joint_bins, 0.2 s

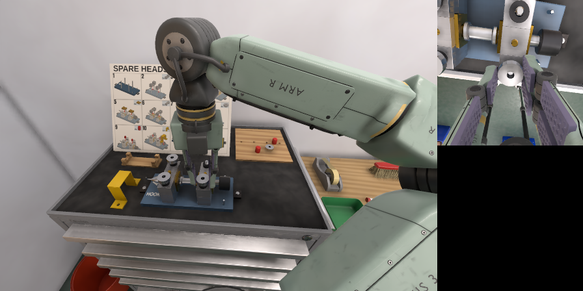R joints 65 118 -49 124 -43 103 68, 494 59 1069, 0 0 -100, 13 -99 0, 28. Torso joints 605. Base. Camera 243 6 1348, 79 5 -61, 7 -100 0

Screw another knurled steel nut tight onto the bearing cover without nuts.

128 128 128 127 128 128 213 39 127 128 128 128
